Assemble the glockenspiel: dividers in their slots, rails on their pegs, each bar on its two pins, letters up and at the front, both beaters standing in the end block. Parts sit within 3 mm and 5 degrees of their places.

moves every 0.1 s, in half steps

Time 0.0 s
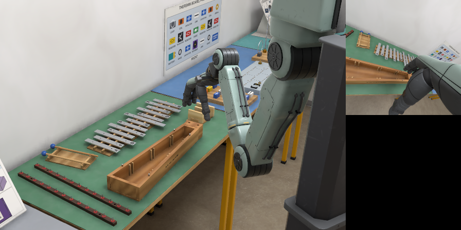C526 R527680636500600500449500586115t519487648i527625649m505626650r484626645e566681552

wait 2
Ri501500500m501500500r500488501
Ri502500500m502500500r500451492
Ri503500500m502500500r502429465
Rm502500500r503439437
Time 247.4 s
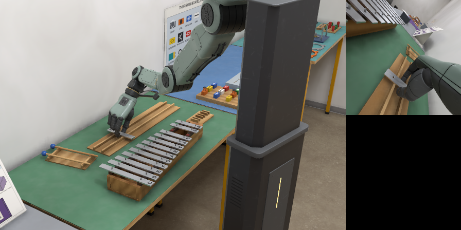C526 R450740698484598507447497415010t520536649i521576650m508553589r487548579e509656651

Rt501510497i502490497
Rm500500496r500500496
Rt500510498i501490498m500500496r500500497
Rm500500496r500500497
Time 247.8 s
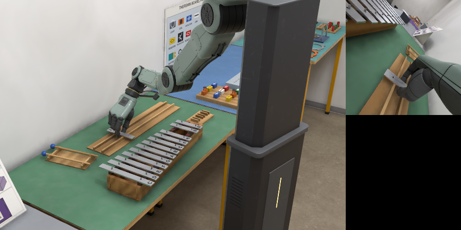C526 R450740698484598507447497415008t520537648i522575650m508553584r487549574e509656651

Rt501510498m500500496r500501497
hold
R500498500m500500496r500501497
R500482500
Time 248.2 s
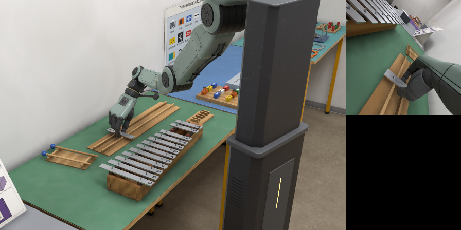C526 R450740698484598507447497415008t519537649i521575650m509553580r487550571e509656651

R501466499m500500497r500501497
R507462496500510500500m500501498
R516464494500524500500
R523468490500534500500r500501499
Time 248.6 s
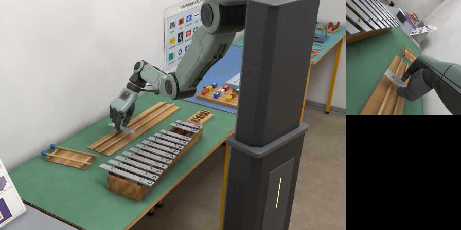C526 R452732698484598509440498420009t519537649i521575650m509554576r487551568e513662644

R528474489500542500500
R530478489500546500500
R533480486499550501500
R538480485499558501500
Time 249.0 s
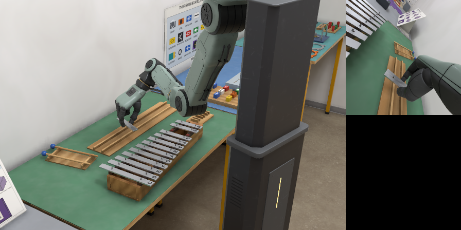C526 R459726696488598514416498446009t519537649i521575650m509554576r487551568e523673630

R541478485499562499500
R545478484500568500500
R546480483500572500500
R546480483500572500500
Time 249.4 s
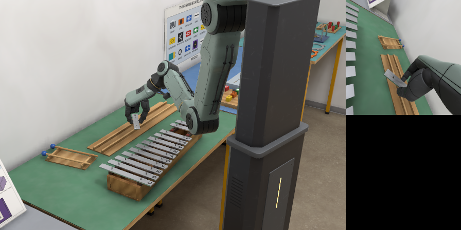C526 R469721692497599517400498494009t520537649i521575650m509554576r487551568e532680611

R546480483500570500500
R548482484500572500500
R546484486501572499500
R545486484501570499500
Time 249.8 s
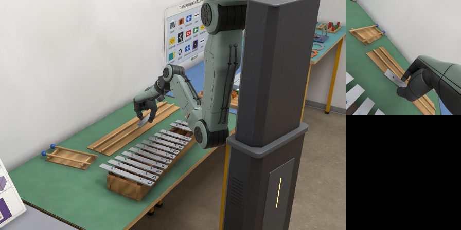C526 R480717689506599516412497547009t520537649i521575650m509554576r487551568e539683594

R546488486501568499500
R545490487501566499500
R545490487500566500500
R546492486499566499500
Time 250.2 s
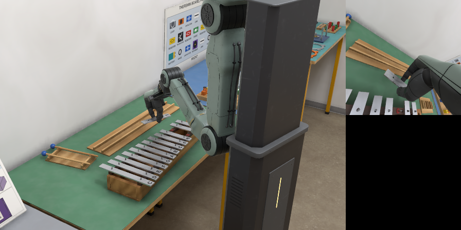C526 R490714686512599511447497585009t520537649i521575650m509554576r487551568e543682584

R548492484500568497500
R549494486500570497500
R550494487500572497500
R552494486500572497500
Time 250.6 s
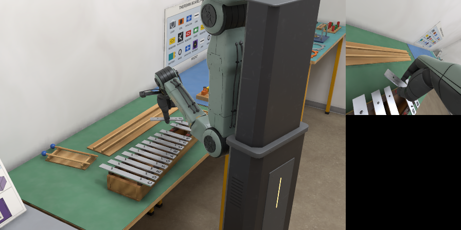C526 R501712682516599503498497600009t520537649i521575650m509554576r487551568e545682583

R551496485500570497500
R546502486499564499500
R538508488499552499500
R526514493497536497500
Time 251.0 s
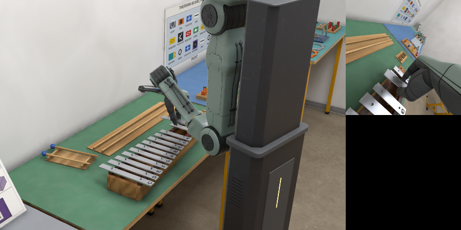C526 R512712679515599496544497590009t520537649i521575650m509554576r487551568e543683586

R516518497497520497500
hold
R501504499500502497500
hold
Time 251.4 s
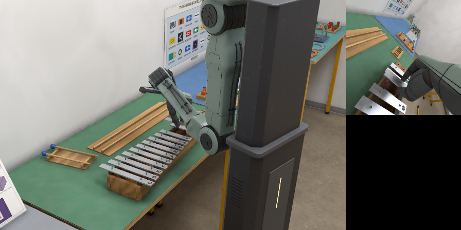C526 R514715678516599494552497585009t520537649i521575650m509554576r487551568e542683587

hold
hold
R500504500
R500516500e499516501
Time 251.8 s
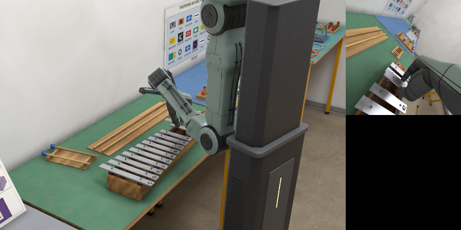C526 R514716678516599494552496585009t520537649i521575650m509554576r487551568e542683587

R500526500e499530501
R500524500e499528501
Re499514501
R500502500
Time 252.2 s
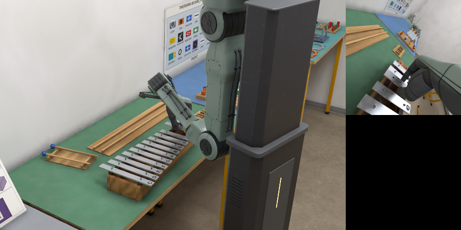C526 R514720678516599494552496585009t520537649i521575650m509554576r487551568e542688587

hold
hold
hold
R501504501497500503500
R503508500494498502500
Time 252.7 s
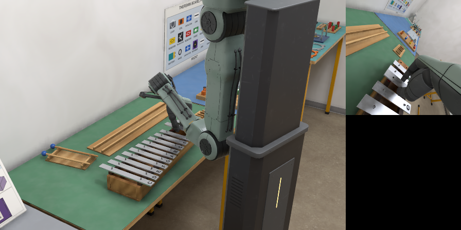C526 R514720678515599493552498585009t520537649i521575650m509554576r487551568e542688588

R501510501494498502500
R501508501494500502500
R501506501496500504500
R500506500
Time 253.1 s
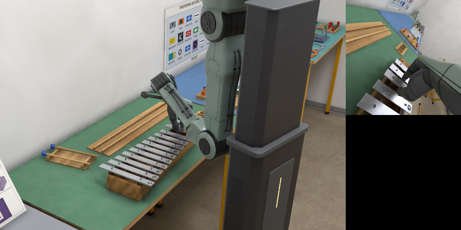C526 R514722678513599489551503586009t520537649i521575650m509554576r487551568e541688588

R500502500500500500500
hold
hold
hold
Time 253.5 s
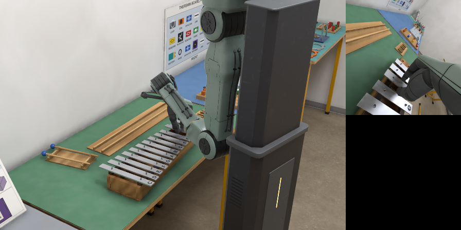C526 R514722678513599489552502586009t520537649i521575650m509554576r487551568e541688588

hold
Rt501505499i501495499
R500502500500502500500t500501500i500499500
Rt500499500i500501500
hold
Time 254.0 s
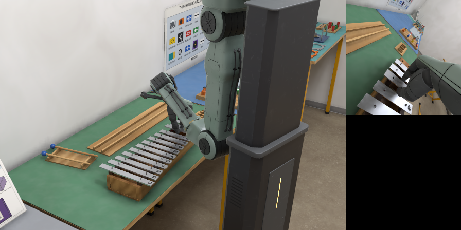C526 R514722678513599489552502585010t519536649i521575650m509554576r487551568e541688588

Rt500498500i500502500
hold
Rt500495500i499506500
Rt500494500i499507500
Rt501493500i499507500
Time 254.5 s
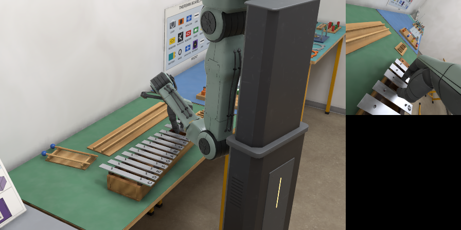C526 R514722678513599489552502585011t519535648i521576649m509554576r487551568e541688588

R500492500i499508501
R500478500t500492501
R500470500t500494501i499506501
R500472500t500501500i499500500m500499504r500499503
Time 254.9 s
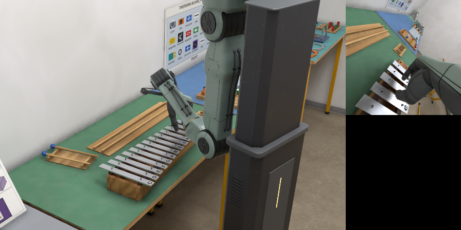C526 R514717678513599489552502585023t520527649i520584650m509554576r487551568e541688589

R500482500t500504500i500497500m500500507r500498507
R500492500m499500507r500497508
Ri500497500m499500504r500498508
Rm500500503r500499505
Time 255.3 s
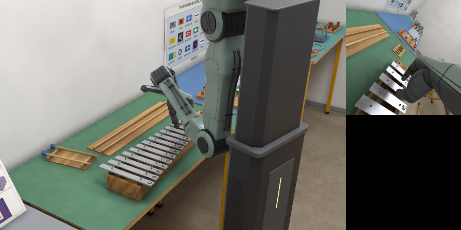C526 R514716678513599489552502585017t520532649i520581650m508553583r487548577e540688590

Rm500500503r500500503
Rr500500502
Rm500500503
Rt500499500i500502500
Rt499490502i500513502m499501515
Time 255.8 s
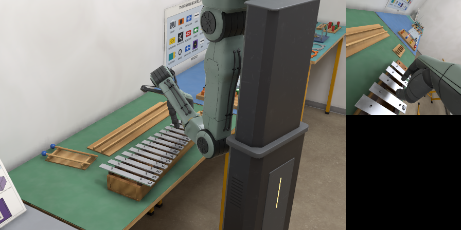C526 R514716678513599489552502585016t520532649i520581650m508553587r487548580e540688590

Rt499474502i504528502m498510538
Rt500464500i508537499m496549557
Rt501465497i507531497m498566548
Ri507518497m502558524
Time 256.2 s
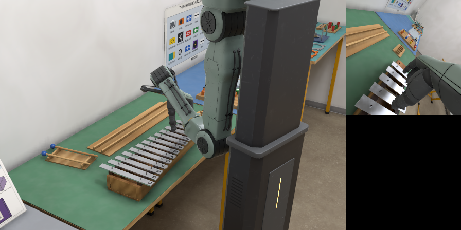C526 R514716678513599489552502585089t519497650i527618651m505593646r487548580e540688590

Rm503532503
Rt500497499m503513499
hold
hold
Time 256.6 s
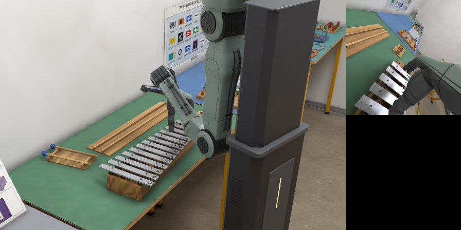C526 R514716678513599489552502585115t520487647i530624650m508626650r487548580e540688590

R485498495501500499500t500508501i500497500m500495500
R465494491503498500500t500511501i500494500m500491500
R446492487504496502500t500513501i500491500m500488500
R432492483504496502500t499511500i501492499m500488500
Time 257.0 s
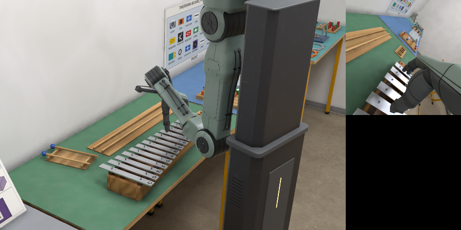C526 R507715677513599492551501586101t520498649i530617651m508617650r487548580e539688591

R422494481504496502500t499511500i501492499m500489500
R418496479503494503500t500511500i500491500m500489500
R418498479501494504500t500511500i500490500m500489500
R418502479501496504500t500512500i500489500m500489500
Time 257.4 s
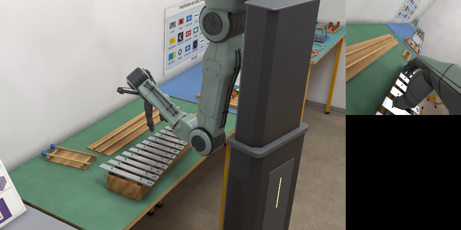C526 R489714672512599495548498588075t520511649i531606650m508603650r487548580e534687595

R416504481501496504500t500510500i500489500m500489500
R418506479501494504500t500510500i500489500m500489500
R418508479501494504500t500508500i500489500m500489500
R418508479501496504500t500508500i500489500m500489500
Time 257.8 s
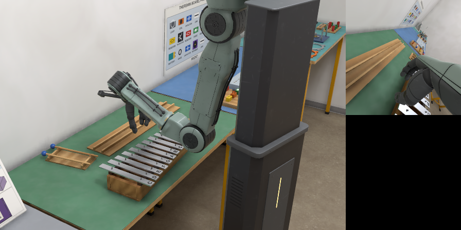C526 R470715667510599497544498590049t519523649i531592650m508590650r487548580e525686598

R418510479501496504500t500509500i500489500m500489500
R418510479501496504500t500509500i500489500m500495500
R419510481501496504500t500504500i500495500m500495500
R419512481501496504500t500503500i500496500m500497500
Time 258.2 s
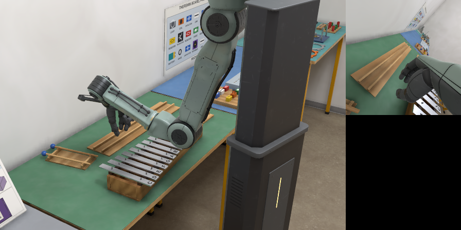C526 R452717663509600499542497591028t519532649i531579650m508580650r487548580e514684601

R420512480501496504500t500501500i500499500m500499500
R419512478501496504500t500505499i500496499m500498499r500500498
R419512478498496504500t500502500i500499500m500499500r500501500
R419512478498496504500t500503500i500499500m500498500
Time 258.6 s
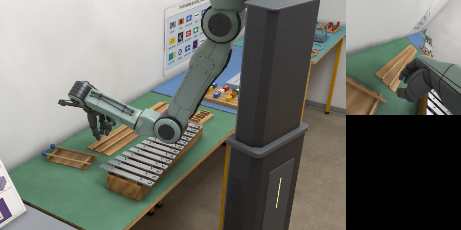C526 R434720658507600500539498592023t519535648i531576649m508577649r487548579e502680602

R419512478501496504500t500499500m500500501r500500501
R418512479501496504500
R419514478501496504500t500499500
R420514480501496504500
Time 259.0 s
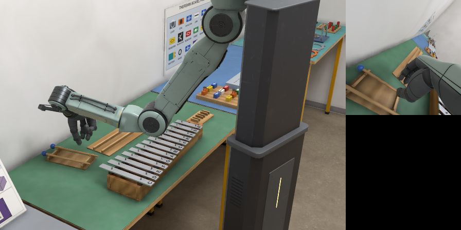C526 R415724653505600501537497593023t519535648i531577650m508577650r487548580e489673602

R420514480501496504500
R422514481501498504500
R432518480501498504500
R446522484501498504500
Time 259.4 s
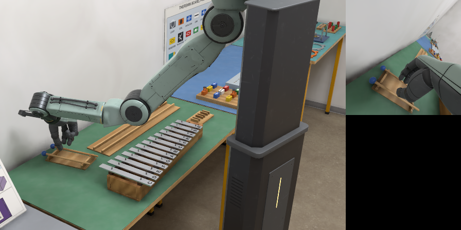C526 R398727648503600502535497594023t519535649i531577650m508577650r487548580e474662601

R465522491501498504500
R485518498
R497510500
hold
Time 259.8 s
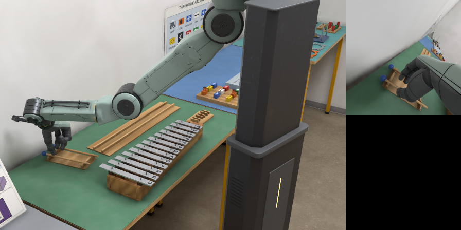C526 R393731647501600503534497594023t519535649i531577650m508577650r487548580e469658601

hold
hold
hold
R497512503
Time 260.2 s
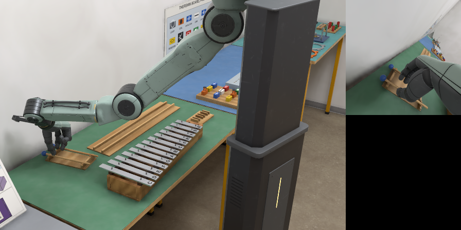C526 R393732647501600503534497594023t519535649i531577650m508577650r487548580e470658601

R494522502
R496524501
R500522500
R500520500
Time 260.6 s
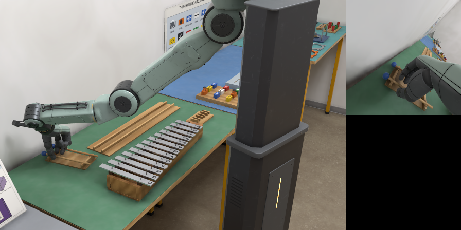C526 R393737647501600503534497594023t519535649i531577650m508577650r487548580e467656602

R500516500
R500510500
R500504500
hold
R500500500
